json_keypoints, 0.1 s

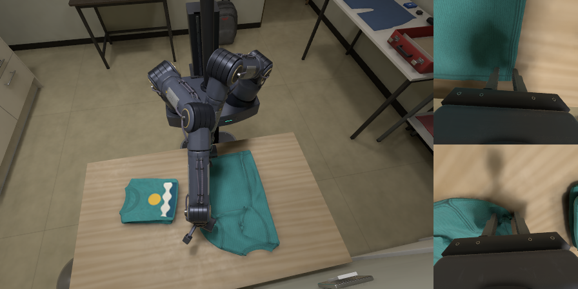R 612 -142 17, 0 0 -100, -58 -81 0, 37. L 318 -80 14, 0 0 -100, 0 -100 0, 28. Base. Camera 802 -128 969, -51 11 -85, 19 98 1
{"right": {"points": [611.9, -142.3, 136.7, 628.4, -118.9, 16.8, 595.1, -165.1, 16.7]}, "left": {"points": [318.3, -80.8, 134.3, 317.7, -104.5, 14.2, 317.9, -56.5, 14.3]}, "base": [0.0, 0.0, 0.000]}

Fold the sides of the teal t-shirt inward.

{"right": {"points": [611.8, -142.4, 134.2, 626.8, -120.9, 14.3, 596.5, -163.1, 14.2]}, "left": {"points": [318.2, -81.3, 132.7, 317.6, -102.2, 12.6, 317.7, -59.2, 12.8]}, "base": [0.0, 0.1, 0.000]}
